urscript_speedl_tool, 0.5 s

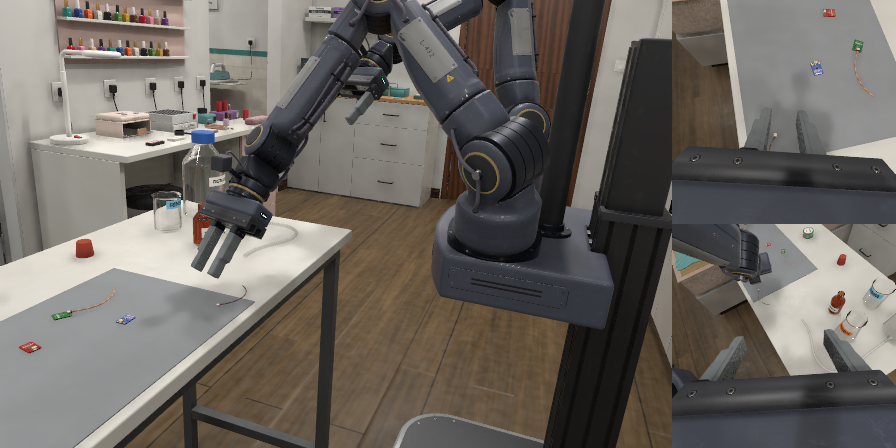R 3 129 1108, -54 66 -53, -68 4 74, 93. L -186 340 793, -38 77 -51, -80 0 60, 29. Camera 412, 2 31 95, 100 -5 0

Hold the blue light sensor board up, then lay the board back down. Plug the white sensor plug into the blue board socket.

speedl(in_tool([0.083, -0.070, 0.224, 0.07, 0.09, -0.07]), a=5) # right
rq_move(216) # right
speedl(in_tool([0.047, 0.034, 0.044, 0.09, -0.04, -0.14]), a=5) # left
rq_move(187) # left
